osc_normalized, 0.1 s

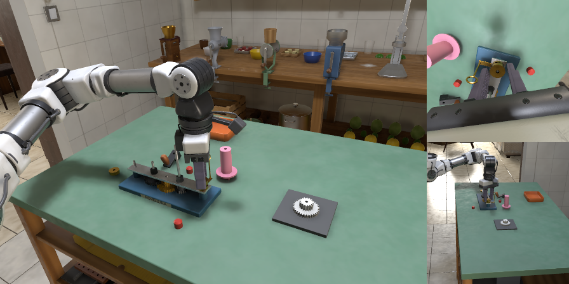R 560 -259 70, 1 0 -100, -95 -32 -1, 35. Base. Camera 51 -495 458, 82 33 -47, 34 -94 -6

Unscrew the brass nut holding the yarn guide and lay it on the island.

[0.000, 0.000, 0.000, 0.000, 0.000, 0.000, 1.00, 0.000, 0.000, 0.000]
